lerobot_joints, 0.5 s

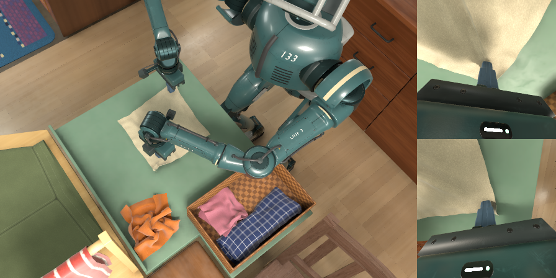R joints 106 57 -117 129 -91 71 70, 347 -202 14, 0 5 -100, 0 -100 -5, 0. L joints 78 3 -79 65 75 -94 -109, 518 -25 13, -1 0 -100, -18 98 0, 0. Torso joints 247. Base. Camera 734 437 1212, -28 -31 -91, -79 61 4
{"right_j1.pos": 105.5, "right_j2.pos": 56.5, "right_j3.pos": -116.6, "right_j4.pos": 128.6, "right_j5.pos": -90.8, "right_j6.pos": 71.3, "right_j7.pos": 70.0, "right_grip.pos": 0, "left_j1.pos": 78.3, "left_j2.pos": 3.1, "left_j3.pos": -78.9, "left_j4.pos": 65.3, "left_j5.pos": 75.4, "left_j6.pos": -94.4, "left_j7.pos": -109.3, "left_grip.pos": 0, "t1.pos": 247.2, "forward.pos": 0.0, "left.pos": 0.0, "turn_left.pos": 0.0}

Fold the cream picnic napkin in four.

{"right_j1.pos": 105.4, "right_j2.pos": 56.6, "right_j3.pos": -116.7, "right_j4.pos": 128.5, "right_j5.pos": -90.7, "right_j6.pos": 71.2, "right_j7.pos": 69.8, "right_grip.pos": 0, "left_j1.pos": 78.3, "left_j2.pos": 3.5, "left_j3.pos": -78.8, "left_j4.pos": 63.8, "left_j5.pos": 75.4, "left_j6.pos": -94.1, "left_j7.pos": -111.1, "left_grip.pos": 0, "t1.pos": 246.8, "forward.pos": 0.0, "left.pos": 0.0, "turn_left.pos": 0.0}
